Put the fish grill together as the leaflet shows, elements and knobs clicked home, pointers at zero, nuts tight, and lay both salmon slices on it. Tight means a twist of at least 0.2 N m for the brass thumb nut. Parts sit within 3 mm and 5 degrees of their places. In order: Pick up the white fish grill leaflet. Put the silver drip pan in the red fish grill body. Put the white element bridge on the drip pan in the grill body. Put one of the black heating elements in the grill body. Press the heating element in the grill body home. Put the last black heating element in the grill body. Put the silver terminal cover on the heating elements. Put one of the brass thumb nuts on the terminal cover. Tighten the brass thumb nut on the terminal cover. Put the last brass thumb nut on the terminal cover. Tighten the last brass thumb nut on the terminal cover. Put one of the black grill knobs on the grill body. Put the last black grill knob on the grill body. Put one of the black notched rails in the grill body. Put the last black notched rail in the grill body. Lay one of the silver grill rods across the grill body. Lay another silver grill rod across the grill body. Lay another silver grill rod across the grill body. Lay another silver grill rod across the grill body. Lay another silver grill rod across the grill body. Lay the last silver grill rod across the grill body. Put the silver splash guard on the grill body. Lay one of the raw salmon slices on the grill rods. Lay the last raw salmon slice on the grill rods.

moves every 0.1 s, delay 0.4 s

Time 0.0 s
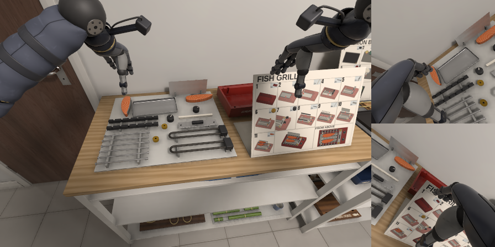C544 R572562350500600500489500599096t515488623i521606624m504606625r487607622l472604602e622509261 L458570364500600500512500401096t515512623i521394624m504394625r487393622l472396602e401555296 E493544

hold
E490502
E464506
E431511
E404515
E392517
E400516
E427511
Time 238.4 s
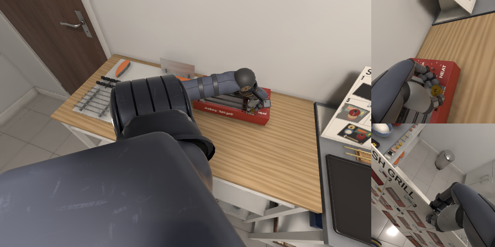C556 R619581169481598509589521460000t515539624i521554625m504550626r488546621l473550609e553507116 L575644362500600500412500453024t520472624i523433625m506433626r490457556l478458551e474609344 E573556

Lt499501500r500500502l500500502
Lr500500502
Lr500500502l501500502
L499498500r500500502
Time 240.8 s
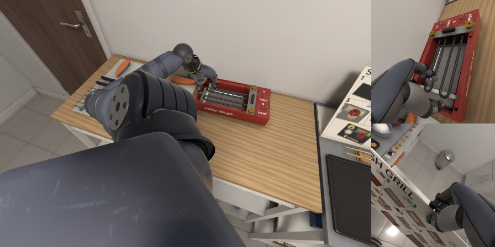C556 R619581169481598509589521460000t515539624i522553625m504550626r487547622l473550609e553507116 L524638386501600500409501459040t515481624i524426625m506426626r490460566l479461560e439600330 E573556

L456508521
Rr500499500 L460507520500501501500
L469506515
L480504510
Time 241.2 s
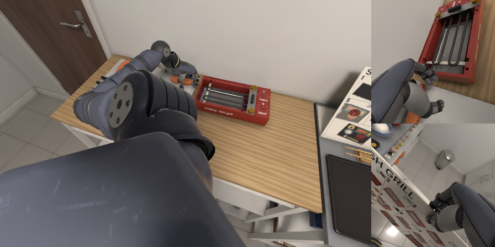C556 R619581169481598509589521460000t515539624i521554625m504550626r488547621l473550609e553507116 L503642396501600500408501460040t515481624i524426625m506426626r490460566l479461560e434599325 E573556

L491502505
hold
Rm501495498r500497499 L500499500
hold
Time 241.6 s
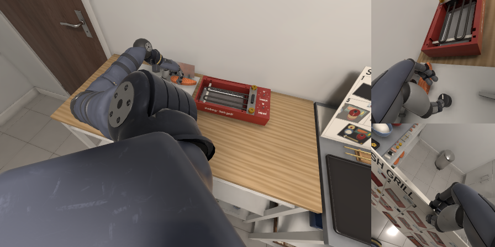C556 R619581169481598509589521460000t515539624i521554625m504550626r488547621l473550609e554507116 L486645405500600500408500462040t515481624i524426625m506426626r490460566l479461560e434597325 E573556

L500503500
L500511499501501500500
L500519499
L500521500500500500500
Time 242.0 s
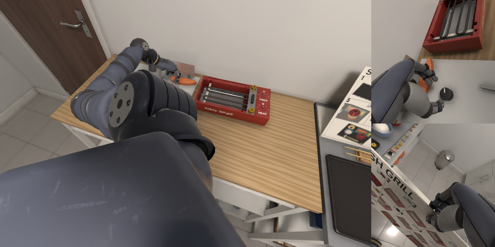C556 R619581169481598509589521460000t515539624i521554625m504550626r488547622l473550609e553507116 L484646406500600500408500462040t515481624i524426625m506426626r490460566l479461560e434597326 E573556

L500519500
L500515500
L500511500t500495500i500505500m500506500
L499507499
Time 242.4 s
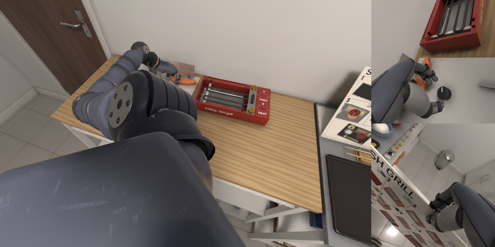C556 R619581169481598509589521460000t515539624i521554625m504550626r487547622l473550609e553507116 L484650406500600501407500463040t515481624i524426625m506426626r490460566l479461560e435599325 E573556

Li500505500m500506500
L500500500t500496500i500505500m500506500
Li500505500m500506500
Lt500502500i500505500m500501499
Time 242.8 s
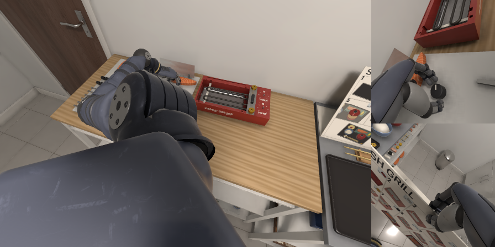C556 R619581169481598508589521460000t515539624i521554625m504550626r487546622l473550609e553507116 L484657406500600500407500463038t515480624i524427625m506427626r490460566l479461560e437601325 E573556

Lt500499500i500501500m500502499
Rr501497498 Lt500490498i499503499m500505498r500500499l500500499
Lt501482496i499506498m499509497r500500497l501500497
hold
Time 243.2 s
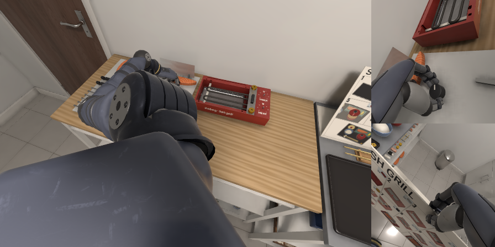C556 R619581169481598509589521460000t515539624i521554625m504550626r487546622l473550609e553507116 L484658406500600500407500462028t515476624i524434626m506434626r490460566l479461560e437602325 E573556

Lt501484496i499507498m500509497r500500497l501499497
L500499500t501484496r500500497l500500497
L500495500t501483496r500500497
L500490500i499508498m499510497r500500497l500500498
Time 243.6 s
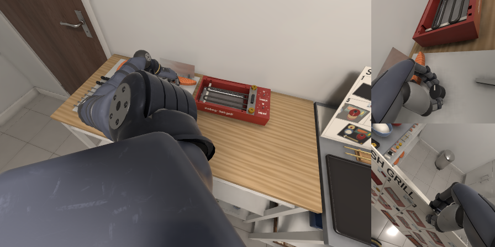C556 R619581169481598509589521460000t515539624i521554625m504550626r487546621l473550609e553507116 L484658406500600500407500462026t515476624i524435625m506435625r490460565l479461558e437602325 E573556

L500484500m499510496r500500497l500499498
L503478500500499500500t501482496l500499498
L513472501500496500500t501482495m500510496r500499498l500499498
L526472501500492500500t501481495
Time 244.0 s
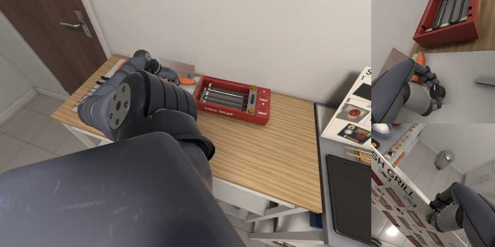C556 R619581169481598508589521460000t515539624i521554625m504550626r487546621l473550609e553507116 L484657406500600500407500462025t515475624i524435625m507435626r490460561l479461555e436601325 E573556

L540481501500487500500r499499499l500499499
L550491501500483500500t502480494i498508497m499511495r499499499l500499499
L554495500500482500500i498509497
L555494499500482499500t502479494r500499499
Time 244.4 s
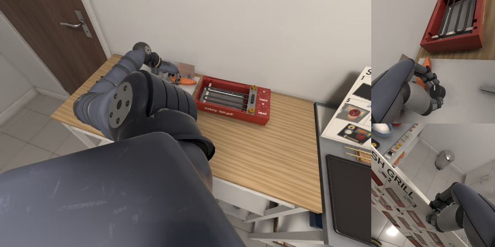C556 R619581169481598509589521460000t515539624i521554625m504550626r487546621l473550609e554507116 L487647406500600501408500460025t515475624i524436625m506436626r491460558l479460552e435598326 E573556

L554494497500482499500t501479494r500498499
L554494495500482500500
L554494494500482500500
L553494493500482499500e535503523
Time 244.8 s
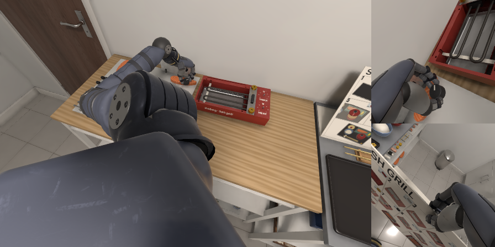C556 R619581169481598509589521460000t515539624i521554625m504550626r487546621l473550609e553507116 L507642406499600500420499440024t516475624i524436625m506436625r490459557l478459551e439599331 E573556

L553494492500482499500
L552494491500482500500
R500499500 L552494489500482500500
L552494488500482500500
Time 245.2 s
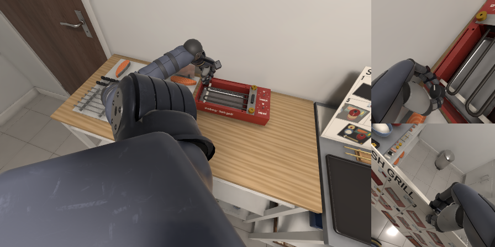C556 R619581169481598508589521460000t515539624i521554625m504550626r487546621l473550609e554507116 L531639404499600500439499421024t516475624i524436625m506436625r490457556l478459551e451602340 E573556

L552494486500482499500
L552494485500483499500
L552494483500483500500
L551494482500483500500
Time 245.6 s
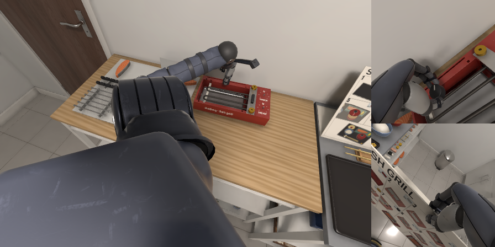C556 R619581169481598508589521460000t515539624i521554625m504550626r487546621l473550609e553507116 L557636399499600500467500406024t516475624i524436625m506436625r490457556l478459551e478604350 E573556

L550496481500483499500
L543501483500486500500
L526511489501491500500t500479494
L511516495
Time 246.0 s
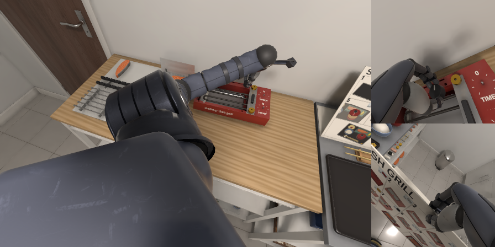C556 R619581169481598508589521460000t515539624i521554625m504550626r487546621l473550609e553507116 L577634394499600500490500400024t516475624i524436625m506436625r490457556l478459551e500607348 E573556

L502510499500499499500
L499503501
hold
hold
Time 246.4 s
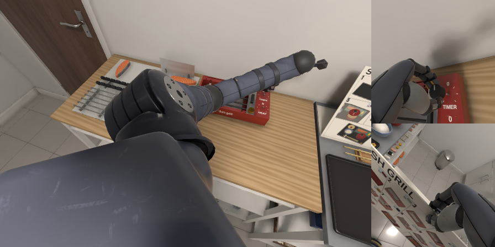C556 R619582169481598508589521460000t515539624i521554625m504550626r487546621l473550609e553507116 L595635387499600500511500401024t516475624i524436625m506436625r490457556l478459551e522606341 E573556

hold
L500502500500502501500
L500504501500504502500
L500506501500504502500
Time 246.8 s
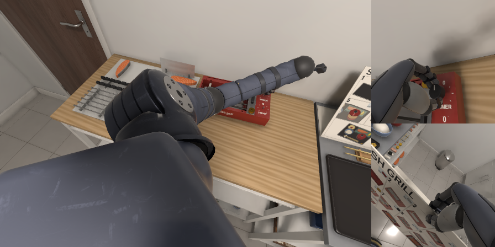C556 R619581169481598508589521460000t515539624i521554625m504550626r487546621l473550609e554507116 L596638386500600500512500401024t515475624i524436625m506435625r490457556l478459551e523607339 E573556

L500507501500503501500
L500508500
L500509500
L499509500
